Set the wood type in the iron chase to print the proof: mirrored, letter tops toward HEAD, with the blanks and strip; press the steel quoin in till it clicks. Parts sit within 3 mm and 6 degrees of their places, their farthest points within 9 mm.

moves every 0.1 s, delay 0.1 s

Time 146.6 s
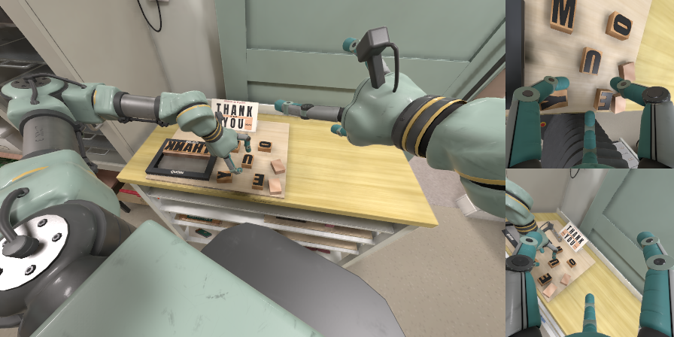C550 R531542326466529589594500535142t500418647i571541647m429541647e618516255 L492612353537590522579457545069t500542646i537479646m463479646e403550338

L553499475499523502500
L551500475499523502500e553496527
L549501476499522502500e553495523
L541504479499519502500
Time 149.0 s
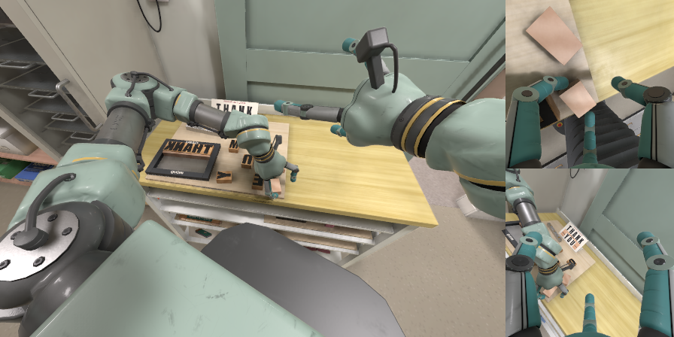C550 R531542326466529589594500535142t500418647i571541647m429541647e618516256 L522626339538593503592462507072t500544646i538478646m462478646e433556351

hold
Lt500496500i497502500m504502500
Lt500495500i496503500
Lm504502500
Lt500496500i496502500m504502500
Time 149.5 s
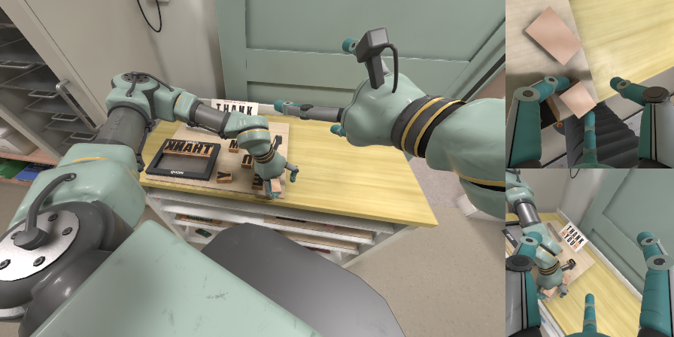C550 R531542326466529589594500535142t500418647i571541647m429541647e617516256 L522626339538593503592462507065t500540646i535480646m465480646e433556351

Lt500494499i492504498m508505498
Lt500485496i480511493m520511493
Lt500477492i471517487m530517487
Lt500504502i500498501m501497501
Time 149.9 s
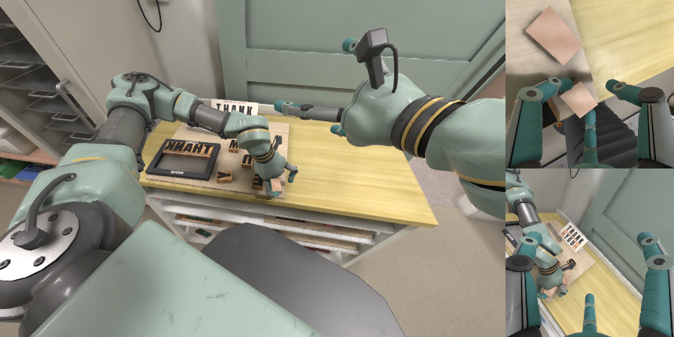C550 R531542326466529589594500535142t500418647i571541647m429541647e617516256 L522626339538593503592462507050t500529644i532486645m468486645e433556351

L500497499i501495502m499495502
L500488499i500490502m500490502
L499476499500501500500t500505501i499494501m501494501
L492463500i498495500
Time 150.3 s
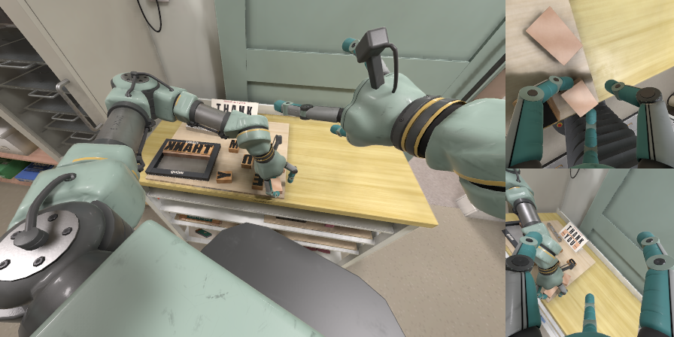C550 R531542326466529589594500535142t500418647i571541647m429541647e617516256 L522625339538593503592462507059t500536647i534482647m467481647e432555351

L482457503500502500500m502498500
L466463507500502500500i497499500e462476487
L451474511500503500500i497501500m503501499
L440487513500504500500i497502500
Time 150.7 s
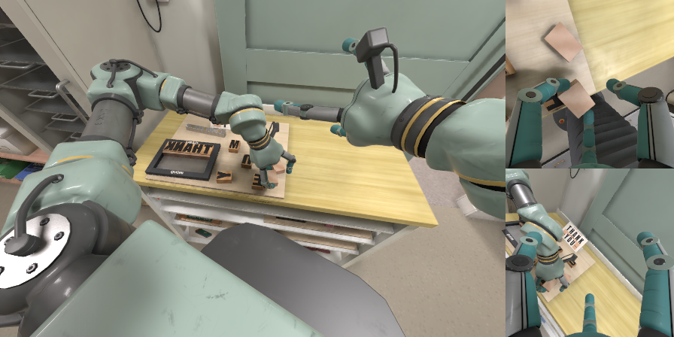C550 R531542326466529589594500535142t500418647i571541647m429541647e617515255 L515612341538592503592462505062t500537647i533478647m467478648e421547347

L436493514500504500500i496503499m503502499
L435498515500504500500i496503499m503502499
L436499515500504500500m503502499
L436499515500504501500i496503499m504502499
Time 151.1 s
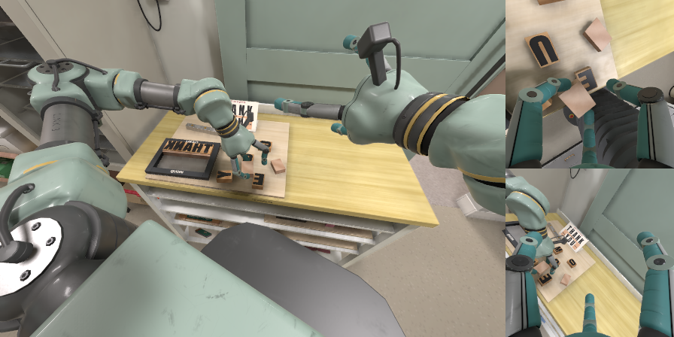C550 R531541326466529589594500535142t500418647i571541647m429541647e618515255 L494609346539592501592461501060t500537647i533480647m467480647e400547335

L436499514500504501500m504502499
L436499514500503501500i495502499
L436499515500503500500m504502499
L436498515500504500500i495501499
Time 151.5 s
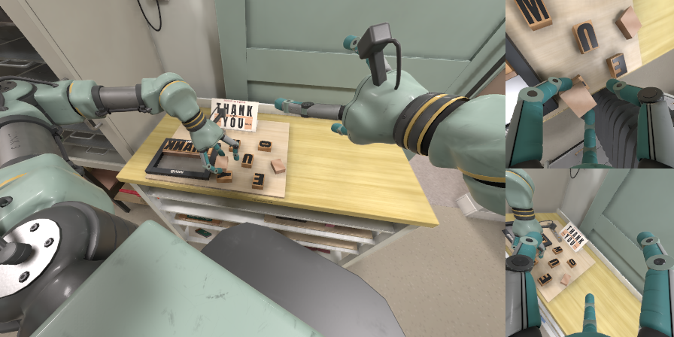C550 R531541326466529589594500535142t500418647i571541647m429541647e618515255 L472609352538592499592462497059t500537647i533482647m467481647e385550321

L436498515500504500500i495501498m505501499
L436499514500504501500m505501499
L436499514501504501500i495501499
L437499514501504501500m506501499
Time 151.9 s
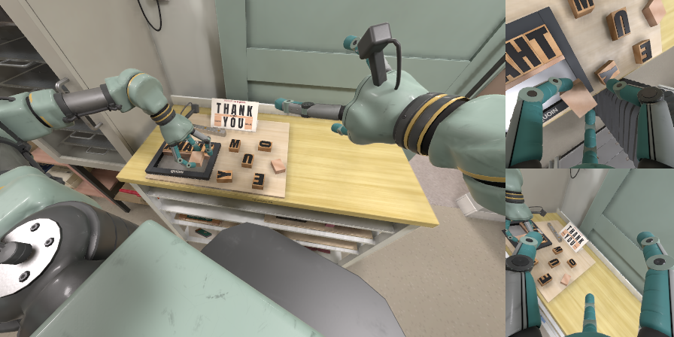C550 R531541326466529589594500535142t500418647i571541647m429541647e618515255 L451609357539592497592461494058t500537647i532482646m467482647e376552309

L437500514501504500500
L438504514500504500500i494501499
L442510513500504500500m506501499
L456517510500503501500
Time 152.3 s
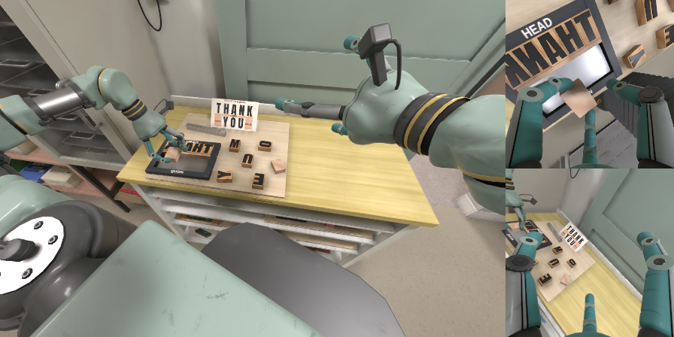C550 R531541326466529589594500535142t500418647i571541647m429541647e618515255 L429610363539592496591461489058t500537647i533482646m467482647e373553303

L470521506m507501499
L485517503
hold
L500501499501501500500i493501499
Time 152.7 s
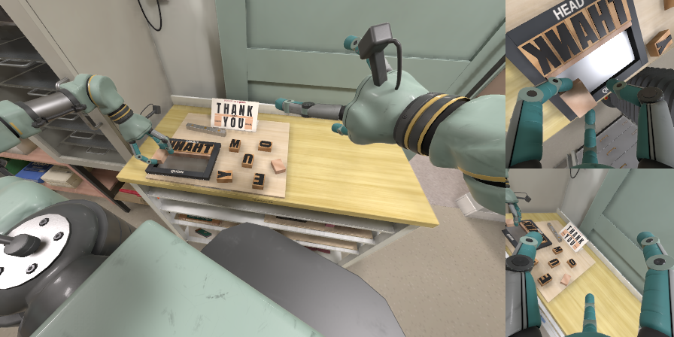C550 R531541326466529589594500535142t500418647i571541647m429541647e618515255 L419617365538592495591461488058t500537647i533482646m467482647e373553302

hold
hold
L500498499i493500499m508500499
L500499499
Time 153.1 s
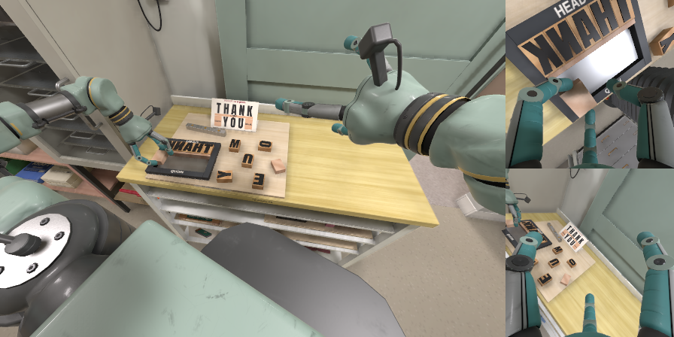C550 R531541326466529589594500535142t500418647i571541647m429541647e618515255 L419617365538592495591461487058t500537647i533482647m467482647e373553302

L500505499
L500511499500501500500i492501499m508501498
L500512499
L500509499
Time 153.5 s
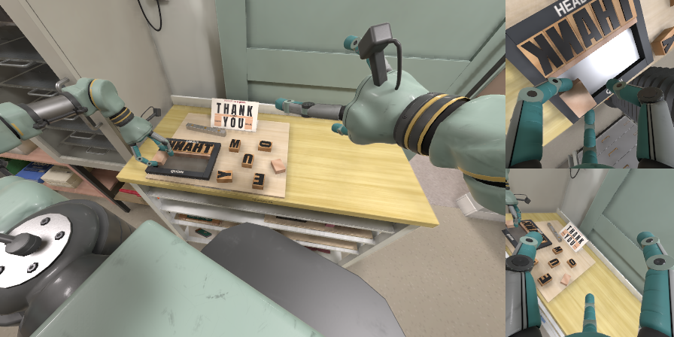C550 R531541326466529589594500535142t500418647i571541647m429541647e618515255 L419620365538592495591461486058t500537647i533481647m468481647e373553303

L499505499
L498503498
L497501498m508502498
Li491501498
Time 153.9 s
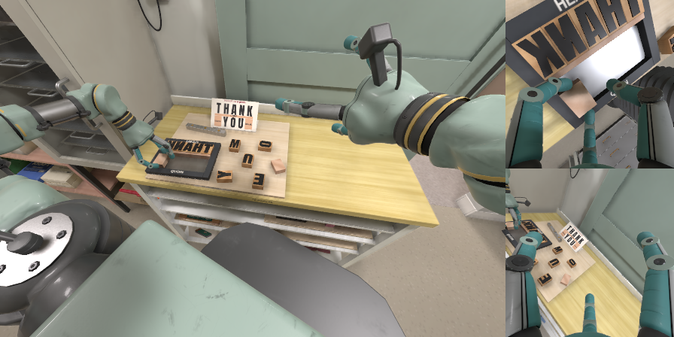C550 R531541326466529589594500535142t500418647i571541647m429541647e618515255 L419622365538592495591461486058t500537647i533481647m468481647e373553303

hold
Li491502498
hold
Li491502498
L500498498
Lt500504500i494499498m505498499
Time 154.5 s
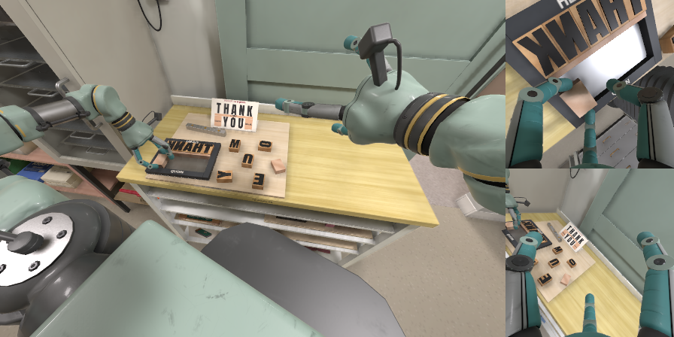C550 R531541326466529589594500535142t500418647i571541647m429541647e618515255 L418622365538592495591461486058t500537647i533482647m468482646e373553303

L500498497t500510500i500496499m498495500
L500498496i502495499m497494500
Li503495500m496494500
Li504496500m496496500
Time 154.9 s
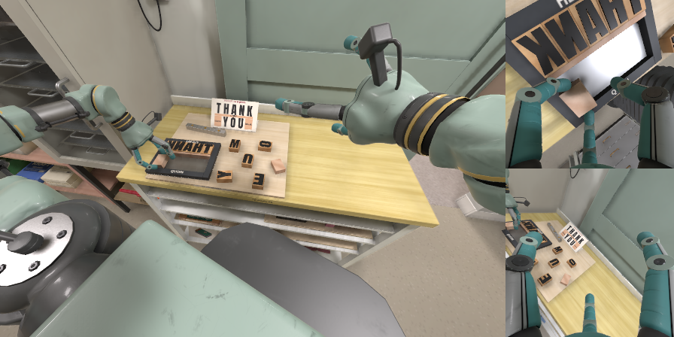C550 R531541326466529589594500535142t500418647i571541647m429541647e618515255 L418622365538592495591461486069t500545647i534478646m465478646e373553302

L500498499i505499501m495497500
L500495499i505500501m495497500
L500488499m495498500
L502480499i502501500m497500500
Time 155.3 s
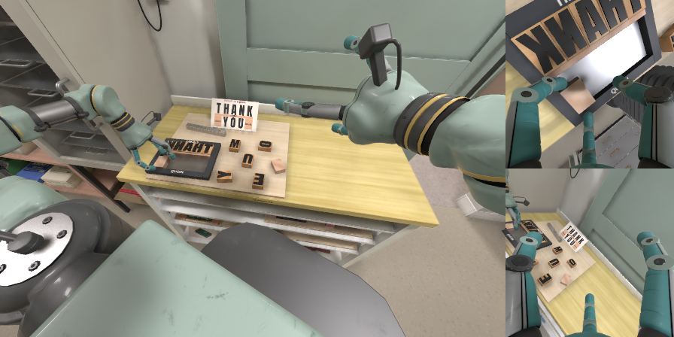C550 R531541326466529589594500535142t500418647i571541647m429541647e618515255 L418622365538592495591461486077t500546647i539476647m461475646e372553302

L513473499m499502500
L527470500
L545475501500501500500
L557482502
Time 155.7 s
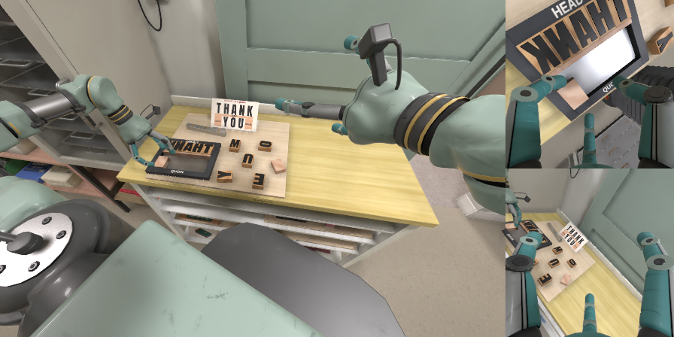C550 R531541326466529589594500535142t500418647i571541647m429541647e618515255 L423614365538592495591461486078t500546647i540477647m459476646e374552304

L564491501
L567495501
L567497502500501499500
L568498502
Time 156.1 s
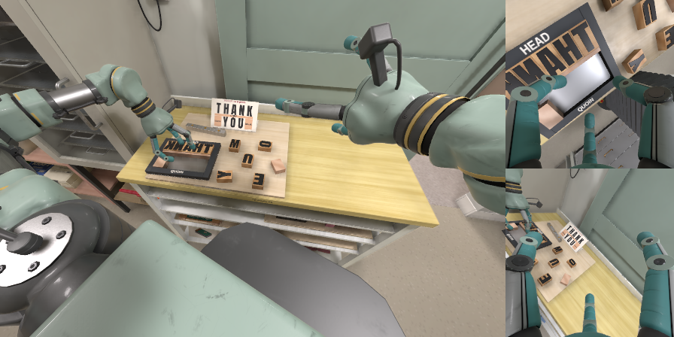C550 R531541326466529589594500535142t500418647i571541647m429541647e618515255 L444611365538592494591462485078t500546647i541477647m459476646e380552315

L567498502500501499500
Re499501501 L568499501e536496541
L567498501500501499500
L567498501
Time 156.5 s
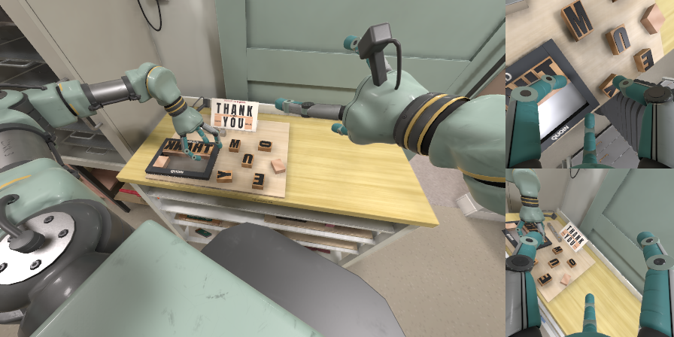C550 R531541326466529589594500535142t500418647i571541647m429541647e618515255 L467611366538592493591461484078t500546647i541477647m459476646e391551328

L566499501
L563501501500501500500
L554505501
L542507501
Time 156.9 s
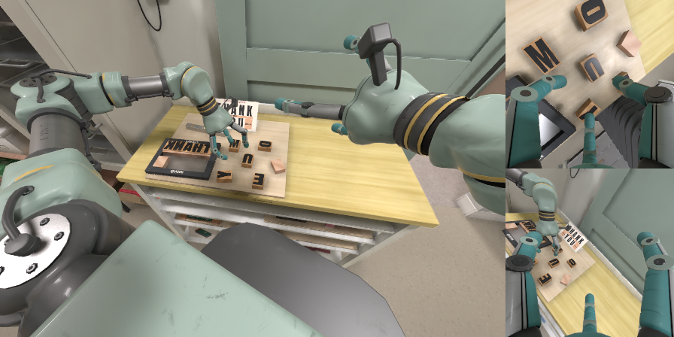C550 R531541326466529589594500535142t500418647i571541647m429541647e618515255 L488611367538592492590461483078t500546647i541477647m459476646e406550339

L525506500
hold
L503499499
hold
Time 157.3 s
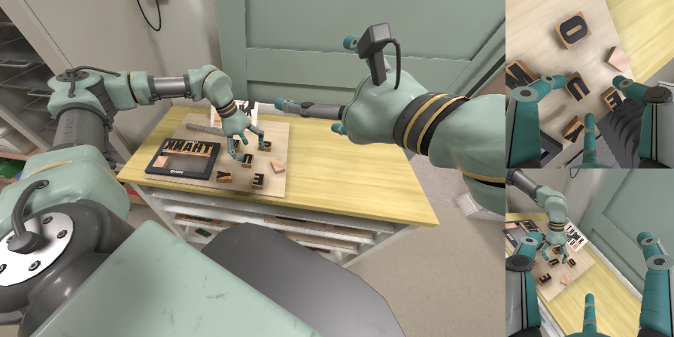C550 R531541326466529589594500535142t500418647i571541647m429541647e617515255 L497613367538592492590461483078t500546647i541477647m459476646e410551342

hold
L504511498t500498500i498501500m503502500
L507522497t500494499i493504499m507504499
L507531497t500498500i498501500m502502500
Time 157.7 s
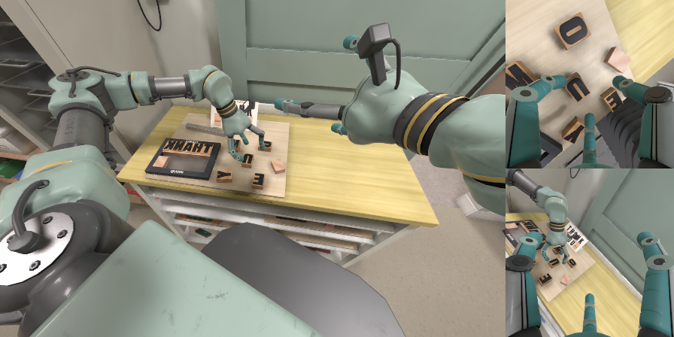C550 R531541326466529589594500535142t500418647i571541647m429541647e618515255 L497615367539592493590461483075t500545647i540477647m460477646e411553343

L505528498
L501519499
hold
L500501498
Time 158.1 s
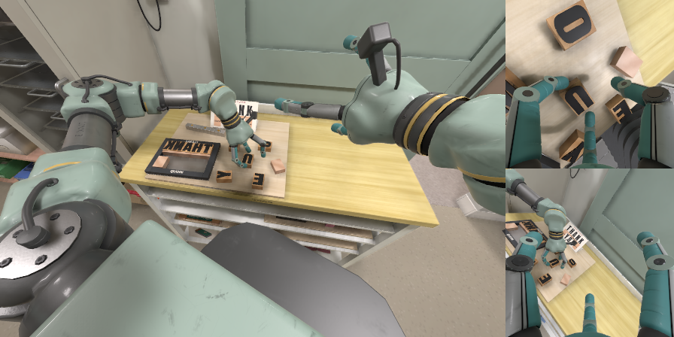C550 R531541326466529589594500535142t500418647i571541647m429541647e618515255 L499624367538592492590461483071t500544647i538478647m462479646e413556343

hold
hold
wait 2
Lt500495500i495502500m504502500
hold
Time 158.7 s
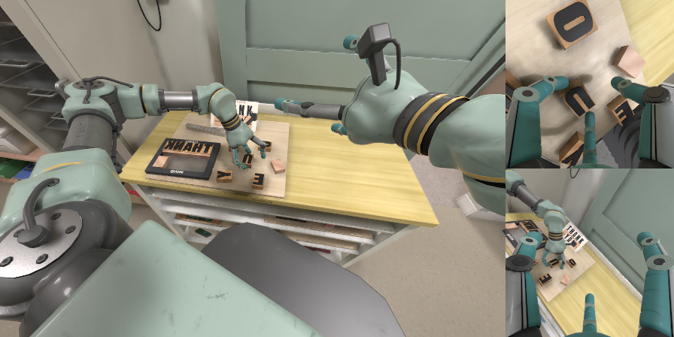C550 R531541326466529589594500535142t500418647i571541647m429541647e618515255 L499624367539592493590461483071t500544647i538478647m462479646e413556343

Lt500495500i495503500m504502500
Lt500496500i497502500m504502500
Lt500493499i491505498m508505499
Lt500486496i482510494m518510495
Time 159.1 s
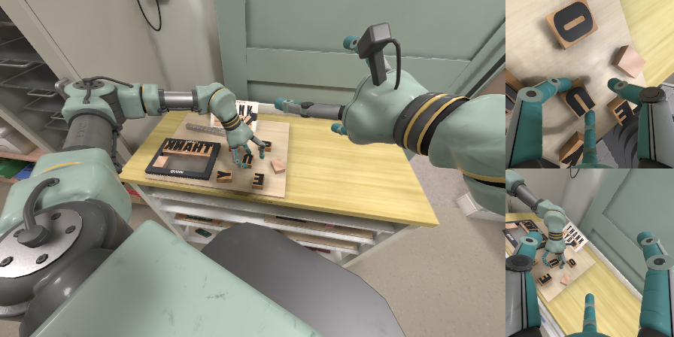C550 R531541326466529589594500535142t500418647i571541647m429541647e618515255 L499624367539592493590461483060t500537647i533481647m466481646e413556343

L500492499t500501500i499500500m502500500
L500480499
L500471499500497499500i500496501
L499468500500491499500i498497500m502497500
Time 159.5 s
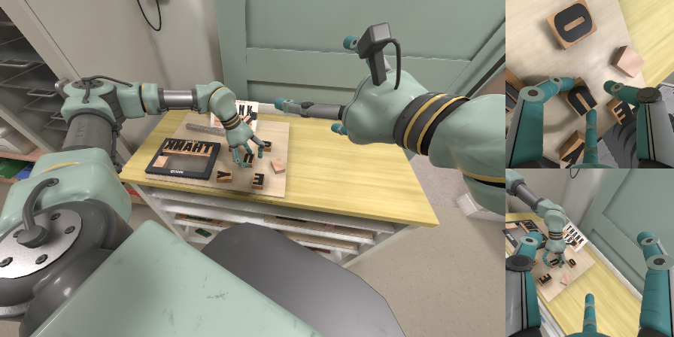C550 R531541326466529589594500535142t500418647i571541647m429541647e618515255 L499621367539592493590461483058t500535646i533482647m467482647e412555343

L495472500500484500500
L490478500500479500500m503499500
L486484500500476500500i497500499
L483488500500475500500i497501499
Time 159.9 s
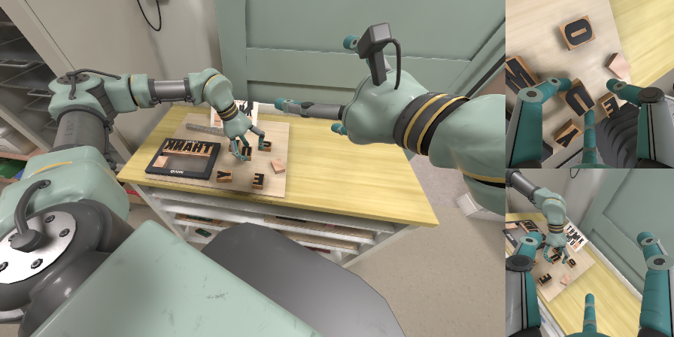C550 R531541326466529589594500535142t500418647i571541647m429541647e618515255 L497613368540592500592460500060t500537646i534480647m467480647e407552341

L481490500500475500500i496501499m504501500e484495490
L480492499500475500500i496502499
L479494499500475500500m504502499
L479496499500475500500
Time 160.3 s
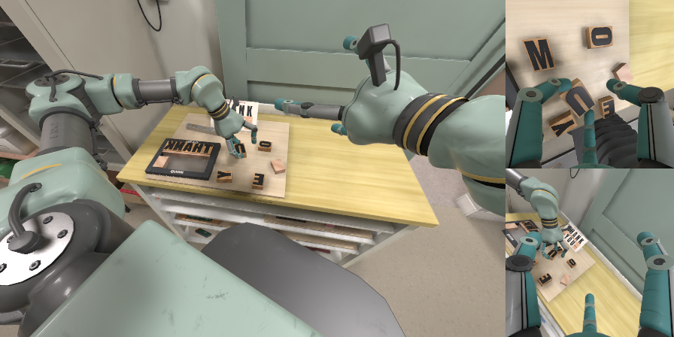C550 R531541326466529589594500535142t500418647i571541647m429541647e618515255 L490611368538592511588460526060t500537646i533481647m467480647e401551337

L478497500500475501500m505502499
L478497500500475501500i495502499
L478497499500475501500
L478498499500475500500
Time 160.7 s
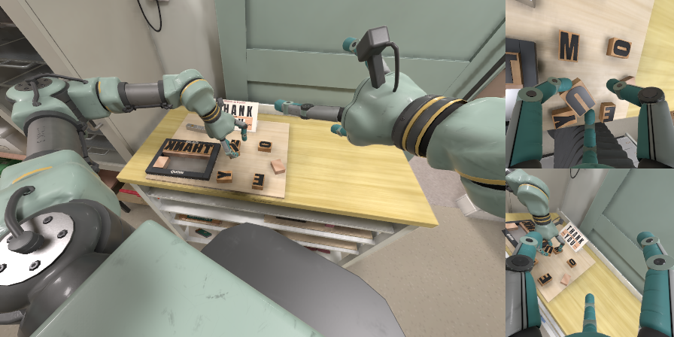C550 R531542326466529589594500535142t500418647i571541647m429541647e618515255 L483610369533592522577461551059t500537646i533481647m467481647e396551333

L478498499500475500500i494501500
L477499499500475500500
L478498499500475500500
L477498499500475500500i494501499m505502498
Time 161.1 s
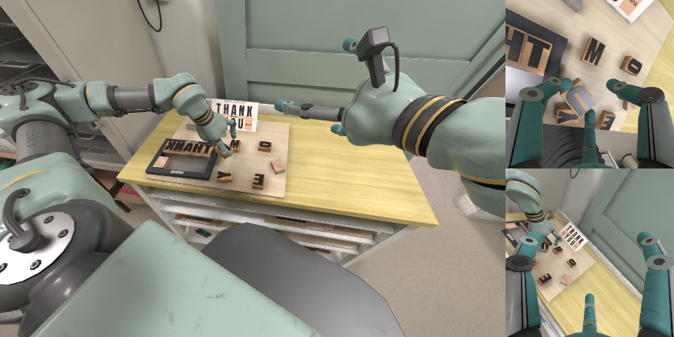C550 R531542326466529589594500535142t500418647i571541647m429541647e618515255 L475610370525592530559461571059t500537646i533482647m467481647e393552330

L477498499500475500500m506502498
L477498498500475501500
L477498498500475501500i493501498
L478498498500475501500
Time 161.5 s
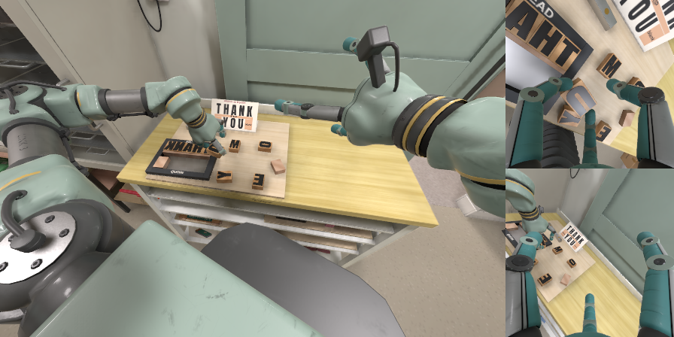C550 R531542326466529589594500535142t500418647i571541647m429541647e618515255 L467610370515592536535461585058t500537646i533482647m467482646e390552327

L477499498501475500500
L477499498501475500500
L477499497500475500500m507500499
L477498497500475500500
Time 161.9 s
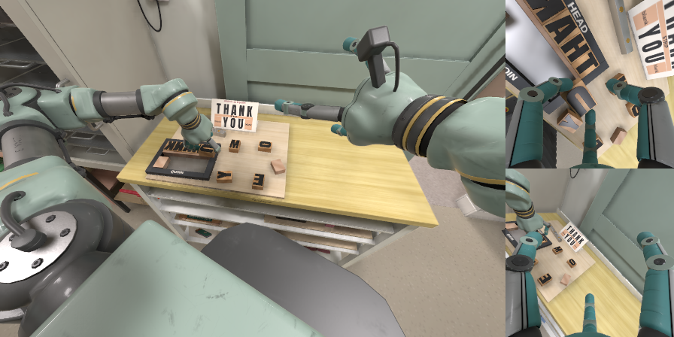C550 R531542326466529589594500535142t500418647i571541647m429541647e618515255 L458610370504592540509460591058t500537646i532482647m467482646e389552326

L477498497500475500500
L477498498500474501500
L477499497500475501500i493500498m508501499
L477498497500475500500
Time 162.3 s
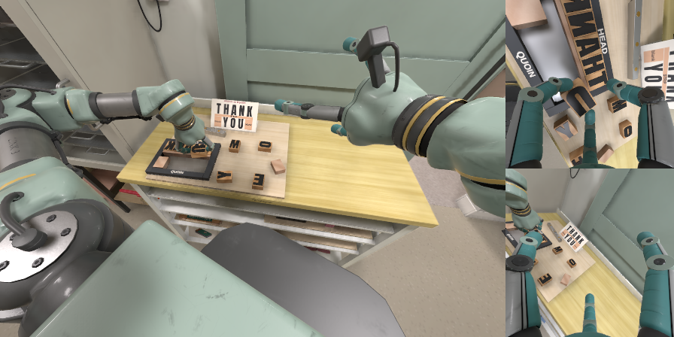C550 R531542326466529589594500535142t500418647i571541647m429541647e618515255 L450610369492592539482460590058t500537646i532482647m467482646e388552325

L477498497500475500500
L477498497500475500500i492500499
L477499497500475500500i492501499
L478499496500475500500
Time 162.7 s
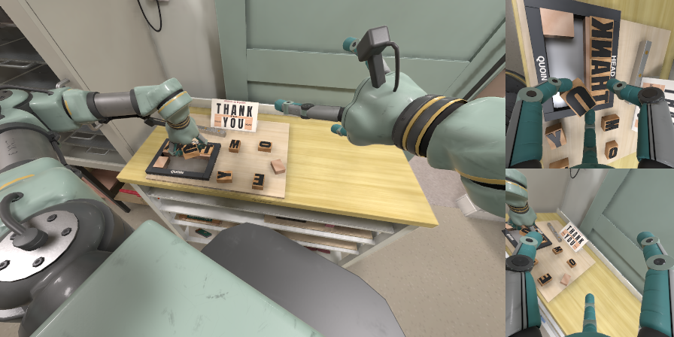C550 R531542326466529589594500535142t500418647i571541647m429541647e618515255 L442610369482592535457461581059t500537646i533481646m467482647e387552324

L478500496500475500500
L478500496500475501500m509500499
L477501496500475501500
L478502496500475500500
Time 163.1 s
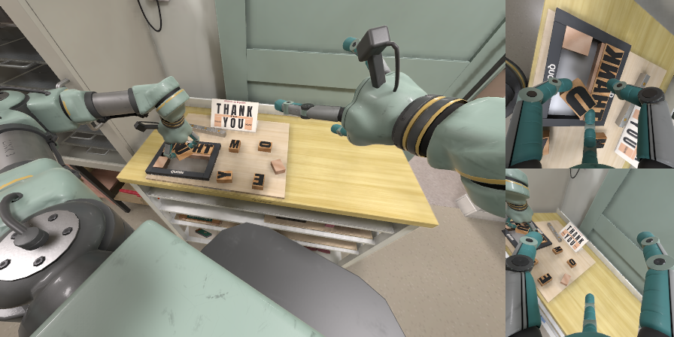C550 R531542326466529589594500535142t500418647i571541647m429541647e618515255 L434610368472592528435461565059t500537646i533481647m468481647e386552323

L478503495500475500500m509501498
L479504495500475500500i491502498m509502498
L480506495500475500500
L483509496500475500500
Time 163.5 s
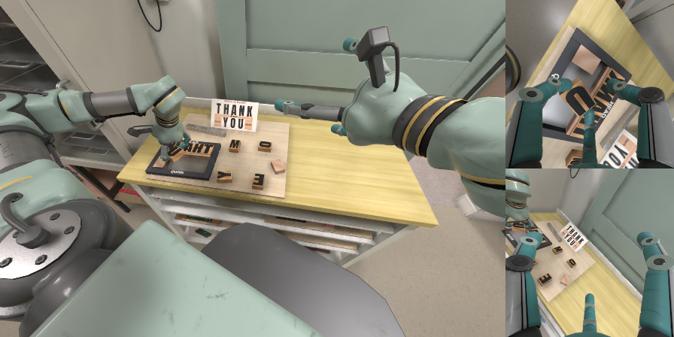C550 R531542326466529589594500535142t500418647i571541647m429541647e618515255 L426612366465592518419461543059t500537646i533481647m468481647e385553322

L487511497500478500500m509502498
L492511497500481501500i491503499
L496508497500487501500
Li490503498
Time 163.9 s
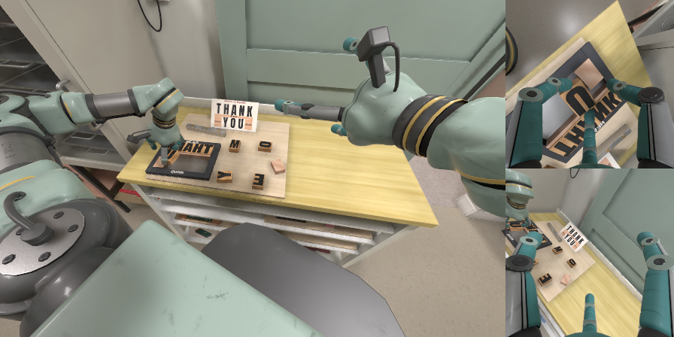C550 R531542326466529589594500535142t500418647i571541647m429541647e618515255 L422616365462592509411461522058t500537646i533482647m468481647e386554322

L500500498500497500500i490502498m509503498
hold
hold
Lm510502497
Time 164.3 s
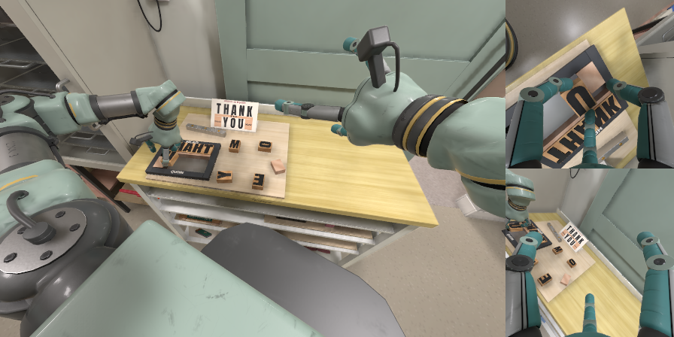C550 R531542326466529589594500535142t500418647i571541647m429541647e618515255 L422617365461592507410460518058t500537646i532482647m467482647e386554323

Li490501498
hold
L501500499500497500500
L502502498500494499500
